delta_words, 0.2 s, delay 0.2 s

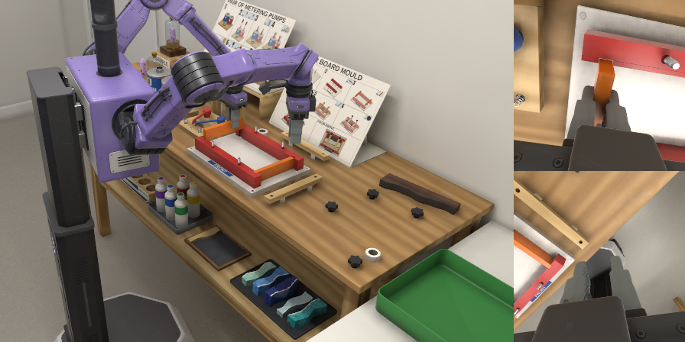R 128 696 1360, 0 100 0, 6 0 -100, 26. L -51 873 1786, 0 100 0, 64 0 -77, 14. Base. Camera 958, 2 51 86, 100 -4 0

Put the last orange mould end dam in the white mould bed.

R right 0 L down 3 tipaway 0 close 14 B500500500
